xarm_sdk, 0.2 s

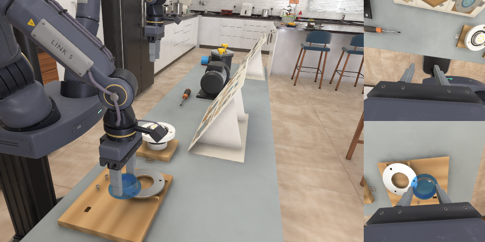R 438 -318 94, 0 0 -100, -6 -100 0, 57. L 340 236 262, 0 0 -100, 0 -100 0, 50. Base. Camera 649 -769 486, -16 89 -43, 98 20 5
right.set_servo_cartesian([438.3, -317.7, 94.4, 179.9, -0.2, -3.4])
right.set_gripper_position(441)
left.set_servo_cartesian([339.6, 236.3, 262.0, -179.9, 0.3, 0.1])
left.set_gripper_position(384)
base.move(0.0, 0.0, 0.0)

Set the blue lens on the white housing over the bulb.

right.set_servo_cartesian([436.4, -276.5, 122.7, 180.1, 0.0, -3.4])
right.set_gripper_position(390)
left.set_servo_cartesian([339.6, 236.4, 262.1, -180.0, 0.3, 0.0])
base.move(0.0, 0.1, 0.0)
